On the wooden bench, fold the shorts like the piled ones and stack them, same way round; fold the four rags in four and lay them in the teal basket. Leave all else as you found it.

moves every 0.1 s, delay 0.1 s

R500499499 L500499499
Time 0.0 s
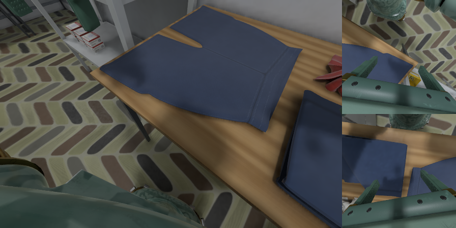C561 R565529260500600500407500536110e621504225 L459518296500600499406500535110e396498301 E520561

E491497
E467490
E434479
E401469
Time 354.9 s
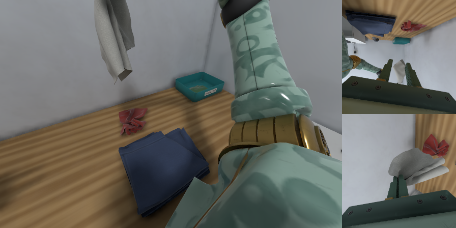C542 R460488345449565556542576450002e540498340 L398556276566526571432479571034e386544170 E448542

R471494466500495500500 L506491500501500491500
R471494466500494500500 L507491499501500491500
R471494466501494499500 L507491499501499491500
R471495465501494499500 L507491500500499490500
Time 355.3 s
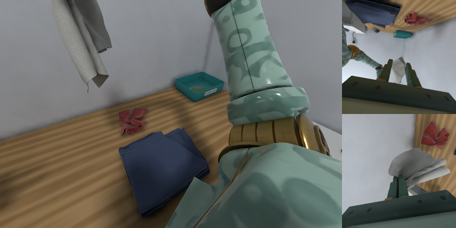C542 R447485330445566552546575453002e528492335 L401552276568516571430487570034e387546169 E448542

R470496464500494500500 L507492499500499490500
R471497466500494500500 L508492499501499491500
R477498473500495500500 L506493500501499493500
R484499480500497500500 L504496500500499495500
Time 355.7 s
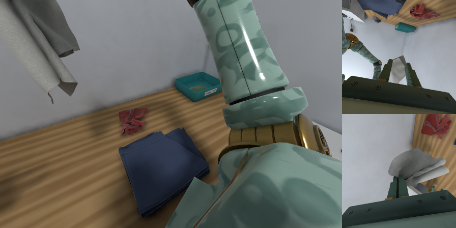C542 R434484316442566548551575458002e515488327 L404548276569506573428497569034e387548168 E448542

R492499489 L503498500
R498499497
hold
R501500500500499500500 L501499500
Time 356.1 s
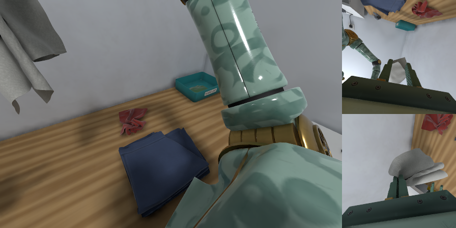C542 R431484312441566546552575459002e511487324 L404548276568504573427499568034e387549167 E448542

hold
hold
B499505499
R501499500 B498515496
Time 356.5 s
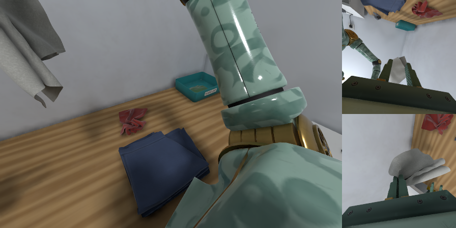C542 R431484312441566546552575459002e511487324 L404548276568504573427499568034e387549167 E448542

B497526493
B496535490
B495542488
B495548487
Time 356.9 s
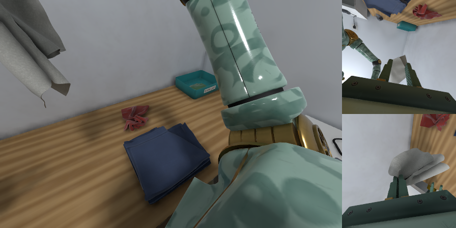C542 R431484312441566546552575459002e512487326 L404548276568504573427499568034e389549168 E448542

B495550486
B495550487
B494548487
B495541489
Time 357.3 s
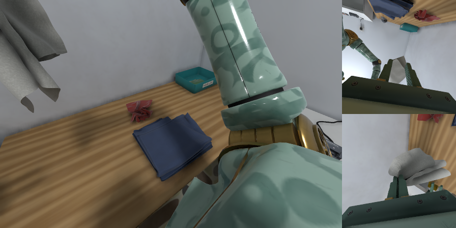C542 R431484312441566546552575459002e512487327 L404548276568504573427499568034e389549169 E448542

B496534491
B497524493
B499513496
hold
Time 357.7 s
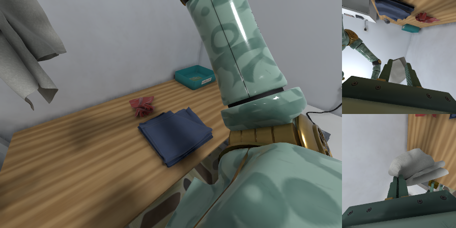C542 R431484312441566546552575459002e511487325 L404548276568504573427499568034e387549167 E448542

hold
hold
hold
hold
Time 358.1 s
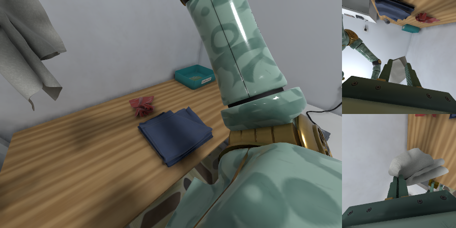C542 R431484312441566546552575459002e511487324 L404548276568504573427499568034e387549167 E448542

hold
hold
E505500
E524502
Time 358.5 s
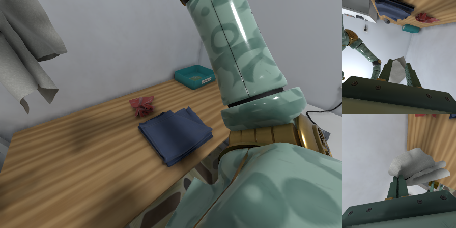C542 R431484312441566546552575459002e511487324 L404548276568504573427499568034e387549167 E448542

E555505
E589509
E615511
E630512
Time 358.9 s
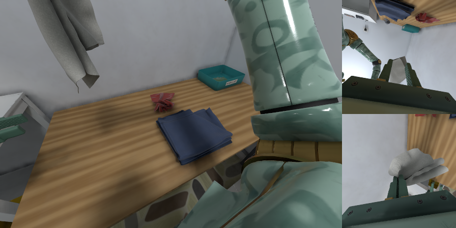C544 R453483326454566559540575447002e534487319 L419547298584504554446499584034e375549197 E462543

E630512
E614511
E584508
hold
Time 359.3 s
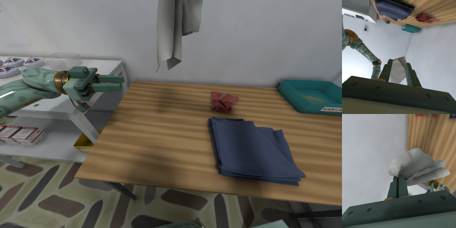C547 R514482336494566575505575434002e577486285 L470546331600504499501499600034e378547270 E496547

hold
hold
hold
hold
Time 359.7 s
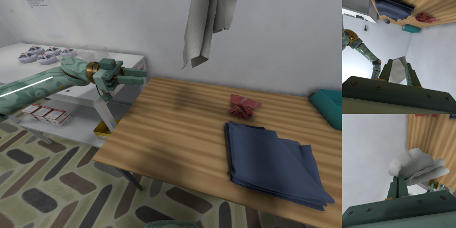C547 R522482334500566575500575434002e581486279 L477546333600504492508499600034e381547279 E500547

hold
hold
hold
hold
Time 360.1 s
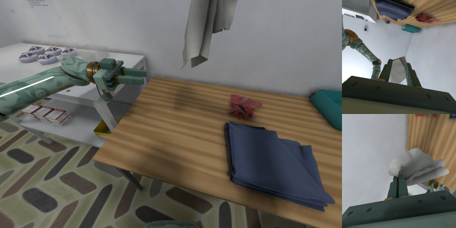C547 R522482334500566575500575434002e581486279 L477546333600504492508499600034e381547279 E500547

hold
R500499499500502500500 L502499499501497499500
R500499499500504500500 L505498499501494497503
R500499499500506500500 L508497498501491495500
